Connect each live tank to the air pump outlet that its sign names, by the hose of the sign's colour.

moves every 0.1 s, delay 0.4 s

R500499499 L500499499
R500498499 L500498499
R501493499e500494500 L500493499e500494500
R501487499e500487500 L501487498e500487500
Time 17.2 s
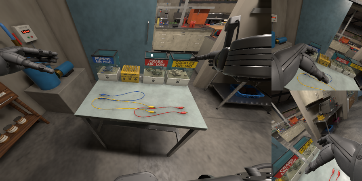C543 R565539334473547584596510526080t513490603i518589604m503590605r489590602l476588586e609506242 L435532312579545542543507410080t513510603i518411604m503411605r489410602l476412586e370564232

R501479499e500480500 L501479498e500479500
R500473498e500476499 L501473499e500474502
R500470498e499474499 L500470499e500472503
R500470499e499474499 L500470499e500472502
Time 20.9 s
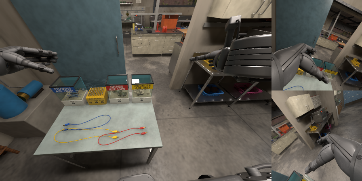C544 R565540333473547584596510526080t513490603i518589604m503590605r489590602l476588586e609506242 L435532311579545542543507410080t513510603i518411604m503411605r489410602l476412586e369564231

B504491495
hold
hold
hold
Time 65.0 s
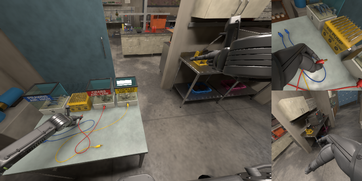C543 R565539334473547584596510526080t513490603i518589604m503590605r489590602l476588586e609506242 L396653337540570559588452498004t515474604i514452605m506462553r492464547l482465543e382595241

L501503509500498501500
Lt501487496i502513495
L501500501t501492498i501508498
Lt500493498i501507498r500500501
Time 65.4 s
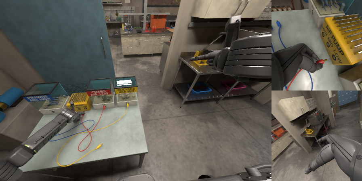C544 R565539333473547584596510526080t513490603i518589604m503590605r489590602l476588586e609506242 L391661349533569565586449511004t515474604i514452605m506462553r492464547l481465543e390600251

Lm500500501r500501501l501500501
Lt500494498
hold
hold
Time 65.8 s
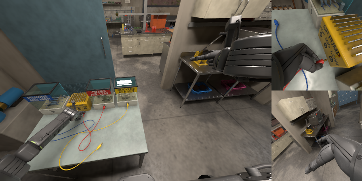C543 R565539333473547584596510526080t513490603i518589604m503590605r489590602l476588586e609506242 L392662351531569565586450512004t515474604i513451606m506462553r492464547l481465543e391601253

hold
hold
L501499499
hold
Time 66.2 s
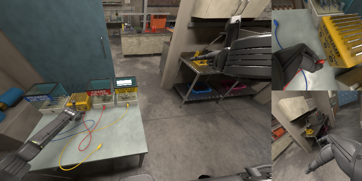C544 R565539333473547584596510526080t513490603i518589604m503590605r489590602l476588586e609506242 L392662351531569565586450512005t515475604i513452606m506462554r492465548l482465544e391601253

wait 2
L501498500499501500500
L500498501497502499500
L500497503496503499500
L500497504495503499500
L500497502496503500500
L500497501496502500500
hold
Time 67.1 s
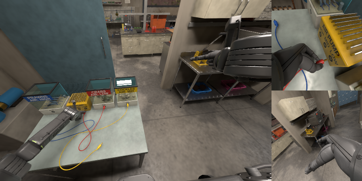C543 R565539333473547584596510526080t513490603i518589604m503590605r489590602l476588586e609506242 L392662352533570563586450511005t515475604i513452606m506462554r492465548l482465544e392600254

L500498500
L500499500
hold
L500500500
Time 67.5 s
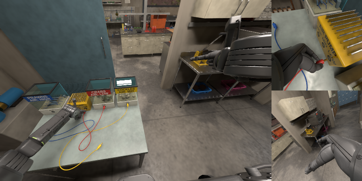C544 R565539333473547584596510526080t513490603i518589604m503590605r489590602l476588586e609506242 L392661353535573558586450511005t515475604i513452606m506462554r492465548l482465544e392599256

hold
hold
hold
L499499501
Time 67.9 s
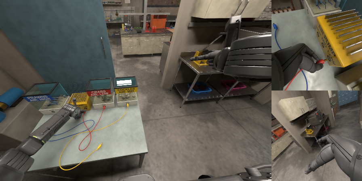C544 R565539333473547584596510526080t513490603i518589604m503590605r489590602l476588586e609506242 L392661353535574558586450511005t515475604i513452606m506462554r492465548l482465544e392599257

L499499502
L499499504
L499500504
L499500504
L499499503
hold
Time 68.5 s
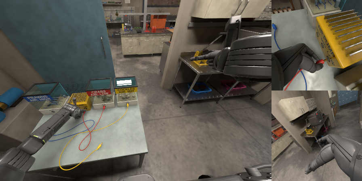C544 R565539333473547584596510526080t513490603i518589604m503590605r489590602l476588586e609506242 L392661354535574558586450511005t515475604i513452606m506462554r492465548l482465544e393599258

L500499500
hold
hold
hold
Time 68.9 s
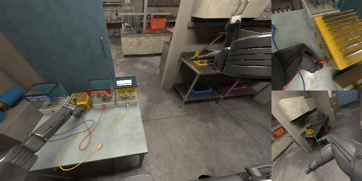C544 R565539333473547584596510526080t513490603i518589604m503590605r489590602l476588586e609506242 L391661355535574558586450511005t515475604i513452606m506462554r492465548l482465544e394599259

L500499501501501500500t500491498i502509497m500500501r500500501l500501501
L500499503501502500500t500488497i502513495r499500500
L500499505501502500500t500487497m500500499l500500499
L500499506t502485495i503516493r500499499
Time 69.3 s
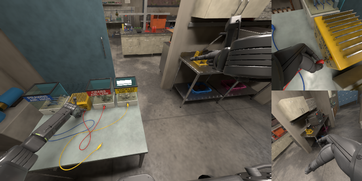C543 R565539333473547584596510526080t513490603i518589604m503590605r489590602l476588586e609506242 L391661356535574558586450511005t515475604i513452606m506462554r492465548l482465544e394599259

L500499506t503482494i504519492r500499499
Lt503479492i504521490
L501499504t504477491i505524489r500500499
Lt504475489i506526486
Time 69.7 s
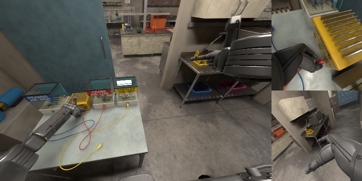C543 R565539334473547584596510526080t513490603i518589604m503590605r489590602l476588586e609506242 L391661357536573558586450509004t513474604i513452606m506462554r491464548l482465543e395599260

Lt504474488i506527485
hold
hold
L500499499t503480492i504521490
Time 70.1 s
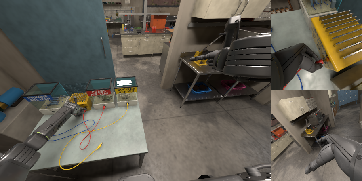C543 R565539334473547584596510526080t513490603i518589604m503590605r489590602l476588586e609506242 L391661358536573558586450509003t514473604i513452606m506462553r492464547l482465543e395599261

L500500497t501493498i501507497
Lt500501500i500499500
L500500497501500500500t500501500i500499500
L501500496504498500500t500501500i500499500
L502500494508495501500t500502500i500498500
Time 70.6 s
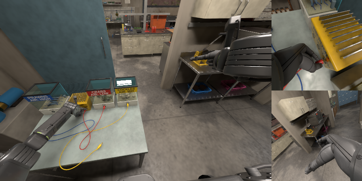C543 R565539334473547584596510526080t513490603i518589604m503590605r489590602l476588586e609506242 L391661358536573558586450509003t514473604i513452606m506462553r492464547l482465543e395599261

L502501492510493501500t499503500i499497500
L503501491511493501500t499503500
L503502492511493501500t499500500i499497500m500501502r500500501l500501502e497506486
L503502492511493501500i500498500m500500504r500502505l500502505
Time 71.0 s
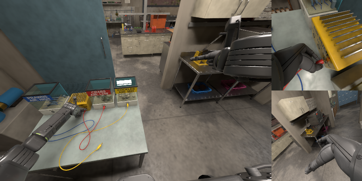C544 R565539333473547584596510526080t513490603i518589604m503590605r489590602l476588586e609506242 L391661356535572560586450509006t514475604i513449606m506462553r492464547l482465543e394600258

L503502493511493501500m500500503r500501504l500501503
L504501493510493501500m500500506l500500502e505513487
L503500494507495501500r500502503l501500501e506511490
Lm499500504r500502503
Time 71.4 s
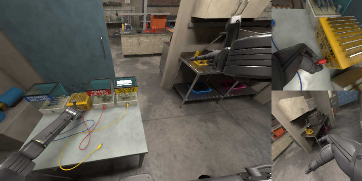C543 R565539333473547584596510526080t513490603i518589604m503590605r489590602l476588586e609506242 L392662355529564572586450510010t513477604i513446606m506463554r492464548l482466544e393603253

L500500498t499500500l500500501
Lm500500501l500500501
Lm500500501r500499501l500500501
Ll500500501
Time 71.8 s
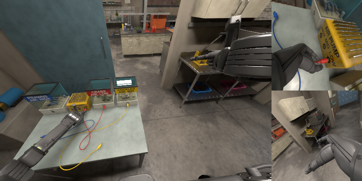C544 R565539333473547584596510526080t513490603i518589604m503590605r489590602l476588586e609506242 L392662353522556580586450511010t513477604i513445606m506463561r492467553l482467547e394606249

Lr500499501l500500501
Lt500495500i500507500l501500502
hold
Li501508499e503504500
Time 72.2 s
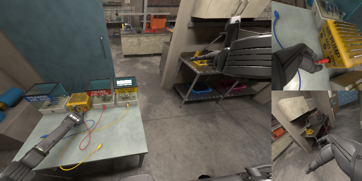C544 R565540333473547584596510526080t513490603i518589604m503590605r489590602l476588586e609506242 L392662353522556580586450511010t512477604i513445606m505463562r492466555l482467549e394606249

Lt500496500i501507499
Lt500496500i501506499
Lt500496500i500501500
Lt501497499i501504499l500500499
Lt501492497i502509497m500500498r500500498l500500498
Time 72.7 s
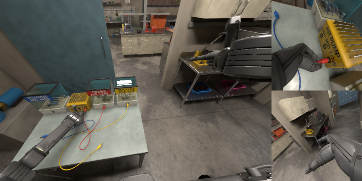C544 R565539333473547584596510526080t513490603i518589604m503590605r489590602l476588586e609506242 L392662353522556580586450511001t513472604i513453606m505463562r492466555l482467550e395607248

Lt501490496i502512495m500500497
Lt501489496i502513495r500500497l500500498
L500499500m500500497l501500498
L500498501t501489496r500500498
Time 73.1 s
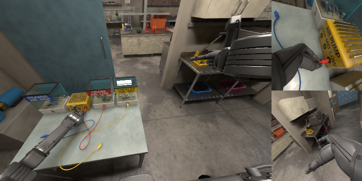C543 R565539334473547584596510526080t513490603i518589604m503590605r489590602l476588586e609506242 L392662353522556580586450511000t513470604i514454606m505463562r492466555l482467549e395607248

L500497503t501488496m500500497r500500498l500500498e505504503
L501497505i502513495r500500498l500500498
L501498507m500500497r500500498
L501498509r500500498l500500498
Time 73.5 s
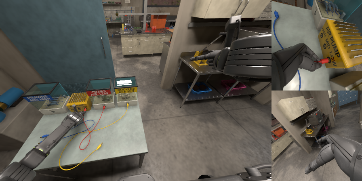C543 R565539334473547584596510526080t513490603i518589604m503590605r489590602l476588586e609506242 L392662353522556580586450511000t513470604i514455606m505463558r492466552l483467547e395607249

L501498511
L502498512m500499498r500499498l500499499
L503498513
L503498514
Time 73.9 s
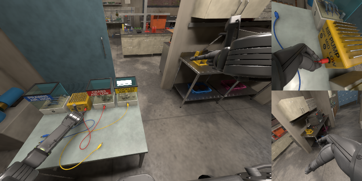C543 R565539334473546584596510526080t513490603i518589604m503590605r489590602l476588586e609506243 L392662354522556580586450512000t512469604i516455606m505463555r492466549l482467545e396608250

L503498514
Lr499499499l500499499
hold
L503497511
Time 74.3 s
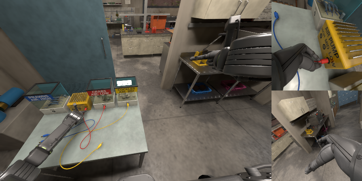C543 R565539334473546584596510526080t513490603i518589604m503590605r489590602l476588586e609506244 L392662356522556580586450512000t512469604i516455606m505462553r492466548l482466544e398609252

hold
hold
L502497504t502491497i500512495m500500501r500499500
L501496497t501499499i499503498m500501504r500500503l501502502
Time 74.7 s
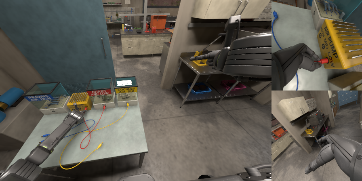C543 R565539334473546584596510526080t513490603i518589604m503590605r489590602l476588586e609506244 L392662356521557580586450512000t512469604i516455606m505462553r491465547l482465543e398609253

L501490489501502500500t501508500i499492499m500502507r500501507l500501504
L504482480499504501500t501511501i499489499m500501505r500501505l500501504
L512474468498509503500t500510501i498489499r500500502l500501503e474485472
L521472459496513505500m500500502r500500502l500500501e472480469
L530476454496516507500i500498500m500500502l500500501e474479469
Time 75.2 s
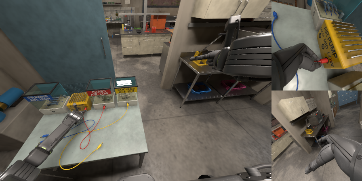C544 R565539334473547584596510526080t513490603i518589604m503590605r489590602l476588586e609506242 L392661354522556580586450511000t512470603i514451606m505463557r491465550l482466545e396608248

L537483453495518508500m500500502l501500501
L540490452495519510500m500500502r500500501l501500501
L542494451495519511500i500501500l500500501
L542497449496519512500l500500501
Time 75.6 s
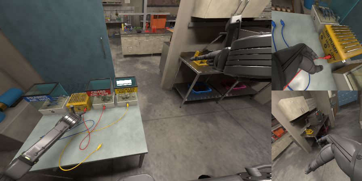C543 R565539333473546584596510526080t513490603i518589604m503590605r489590602l476588586e609506242 L398652342529560575589455502015t512480604i512440605m505464561r491466554l481467548e387603239

L543498448497518512500r500501501l500500501e492490481
L543499448497518513500
L542500450498517514500
L541505452499517515500
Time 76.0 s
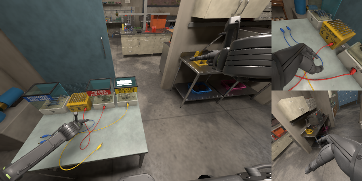C544 R565540334473547584596510526080t513490603i518589604m503590605r489590602l476588586e609506242 L413650324536568564593467484015t512480604i513441605m505464562r491466555l482467549e382598229

L540510454500517516500
L538515456502516516500e516521477
L535518458502514515500e523526469
L527521466502511512500e525525467
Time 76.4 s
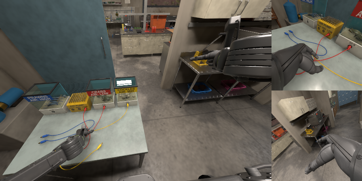C543 R565539334473547584596510526080t513490603i518589604m503590605r489590602l476588586e609506242 L427650307536576554592482465015t512480604i513441605m505464562r491466556l482467550e381597223

L519521476502508510500e522519472
L510516487502505506500e514511483
Le507505492
hold
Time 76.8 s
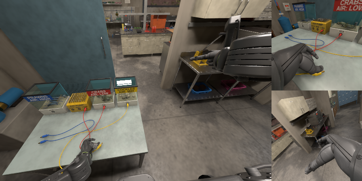C543 R565539334473547584596510526080t513490603i518589604m503590605r489590602l476588586e609506242 L439656293530581550586499449015t512480604i513441605m505464562r491466556l482467550e388605214

hold
hold
L500499499
hold
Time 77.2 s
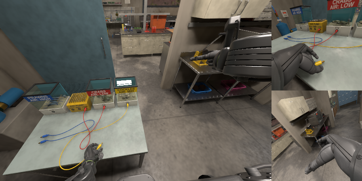C543 R565539334473547584596510526080t513490603i518589604m503590605r489590602l476588586e609506243 L442661289528582550584505445015t512480604i513441605m505464562r491466556l482467550e392608210

L497502501
L492508504e503501495
L489514506e505503493
L490518505
L493518503
L496515501
L499511500
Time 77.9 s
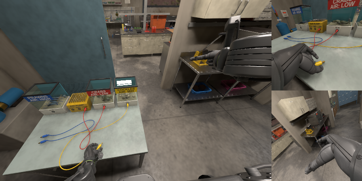C543 R565539334473547584596510526080t513490603i518589604m503590605r489590602l476588586e609506243 L440662290528582550584504445015t512480604i513441605m505464562r491466556l482467550e392608209

hold
hold
hold
hold
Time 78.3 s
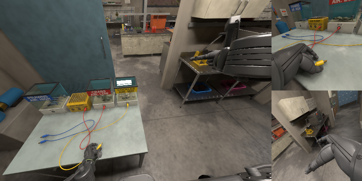C543 R565539334473547584596510526080t513490603i518589604m503590605r489590602l476588586e609506243 L438668292528582550584504445015t512480604i513441605m505464562r491466556l482467550e394610208

Lt499498500i500502500
Lt499496500i500504500
hold
L500501500t499496500i500504500
Lt499496500i500504500
Lt498496500i500504500
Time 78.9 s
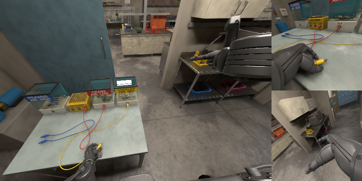C543 R565539334473547584596510526080t513490603i518589604m503590605r489590602l476588586e609506243 L438669292529582550584504445013t514479604i513442605m505464562r491466556l482467550e394610208

Lt498496500i500504500
Lt498495500i500504500
Lt498498500i500501500
Lt498494498i501505498m500499499r500500499
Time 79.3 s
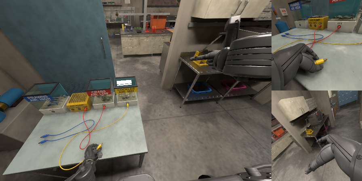C543 R565539334473547584596510526080t513490603i518589604m503590605r489590602l476588586e609506243 L438669292529582550584504445007t515475605i513447605m505464562r491466556l482467550e394610208

Lt499488496i502511496m500500498r500500498l501500498
Lt499484494i502514494m500500497r500500497
L499499500i502513495
L499491500499500499500i502514495m500500497r500500498l500500498
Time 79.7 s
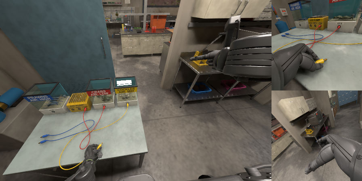C543 R565539334473547584596510526080t513490603i518589604m503590605r489590602l476588586e609506243 L438669292529582550584504445004t515474605i513449606m505464562r491466556l482467550e394610208

L497482502499498498500t499488496i502512496r500500498
L490471508497495495500t499493498i501508498m500500497r500500498l500500498
L481465516496491492500t500495498i501507498r500500498
L472463524494489489500m500500497r500499498l500499498e478481518
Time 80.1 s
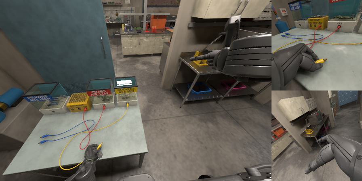C543 R565539334473547584596510526080t513490603i518589604m503590605r489590602l476588586e609506243 L438669292528582550584504445002t514472604i513450605m505464559r492467553l482467548e394610208

L465466530494487487500t501492498i502508498e478479522
L459473536495486486500t501490497i501509497r500499498e480480523
L455482539496486487500t501488497i501511497m500499498l500499499e485484522
L454490541496486487500t501487496i502512495
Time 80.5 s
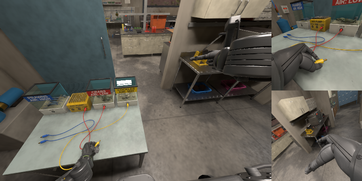C543 R565539334473547584596510526080t513490603i518589604m503590605r489590602l476588586e609506243 L434659296531582549587496452003t513473604i513449605m505463556r492467550l482467545e389605211

L453495541497485488500t501486496i502514495r500499499
L453498541498485488500t502486495l500500499
L452499541499485489500
L452501541499485490500r500499499
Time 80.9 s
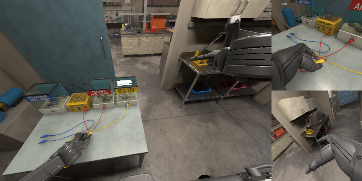C543 R565539334473547584596510526080t513490603i518589604m503590605r489590602l476588586e609506242 L420651308536579549592479467003t514472604i513449605m505463554r492466548l482465544e383599219

L453504540499485491500t501486495i503515494e507506529
L455511539500485491500
L457518538501485492500
L461524535501486493500
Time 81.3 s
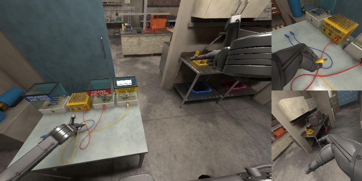C543 R565539334473547584596510526080t513490603i518589604m503590605r489590602l476588586e609506242 L403650323538576553592464485003t515472604i513449605m505462553r492465548l481465543e384600227

L468527532501487495500
L478523528501490497500
L488516523500493498500
L495508515
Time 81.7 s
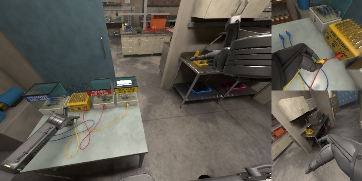C543 R565539334473547584596510526080t513490603i518589604m503590605r489590602l476588586e609506242 L387654338536571560589454501003t515472604i514450605m505462553r492464547l481465543e388604238

L499503507
L500500502t501488496i501512495
L500500500t500493498i500508497
Lt500494499i500506498l501500501
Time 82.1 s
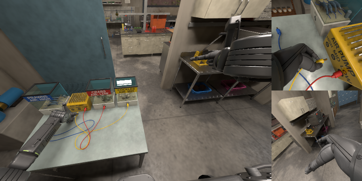C544 R565539333473547584596510526080t513490603i518589604m503590605r489590602l476588586e609506242 L379661348533569564585449511003t515472604i514450605m505462553r492464547l481465543e394606249

Lm500500501r500500501
hold
Lt501493498
hold
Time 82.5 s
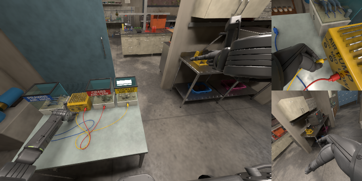C543 R565539333473547584596510526080t513490603i518589604m503590605r489590602l476588586e609506242 L379662350532569564586449511003t515472604i513449605m505462553r492464547l481465543e395607250

L500498500
L500497502499501500500
L501496505498501500500
L501496506496502500500
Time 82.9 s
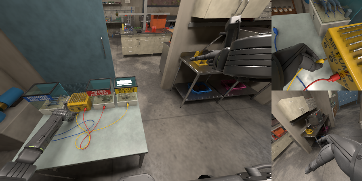C544 R565539333473547584596510526080t513490603i518589604m503590605r489590602l476588586e609506242 L379662350532569564586450511004t515472605i513449605m506462554r492464548l482465543e395607250

L501496506496502500500
L500497506
L500498505
L500499504
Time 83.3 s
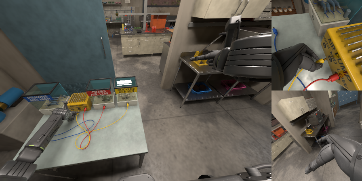C543 R565539333473547584596510526080t513490603i518589604m503590605r489590602l476588586e609506242 L379661351533570563586450511004t515472605i513449605m506462554r492464548l482465543e396606252

L500499503
hold
hold
hold
